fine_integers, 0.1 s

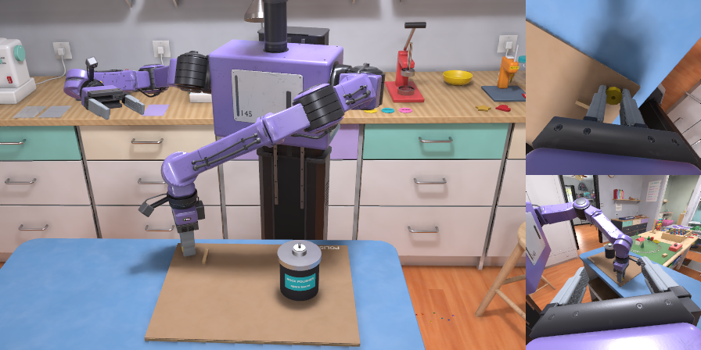R 322 -320 294, 39 91 -12, 91 -37 18, 94. L 472 -87 24, 0 0 -100, -80 -60 0, 27. Camera 1386 466 773, -82 -32 -47, -35 94 -3
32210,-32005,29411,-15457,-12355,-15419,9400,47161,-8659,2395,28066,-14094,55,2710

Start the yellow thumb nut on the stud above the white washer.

32204,-31983,29421,-15471,-12346,-15430,9400,47136,-8477,3173,28065,-14086,58,0
